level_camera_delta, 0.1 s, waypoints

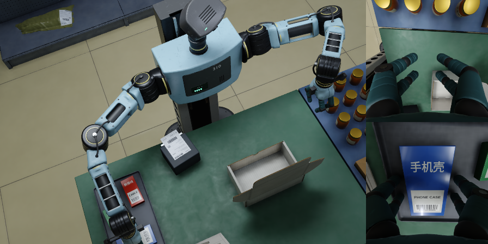R -359 1568 406, 0 100 0, -40 0 92, 90, tips 19 -53 131, 19 53 131, -19 53 131, -19 -53 131. L 342 1388 849, 0 100 0, 40 0 -92, 32, tips 18 24 131, 19 -24 131, -19 -24 131, -19 25 131. Base. Camera 2368, -10 86 50, 99 12 0

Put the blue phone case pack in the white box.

R500500501499499501466t500515500i500482500m500483500r500517500 L500500500500500500499t500500499i500500500m500499500r500500500 B500500500
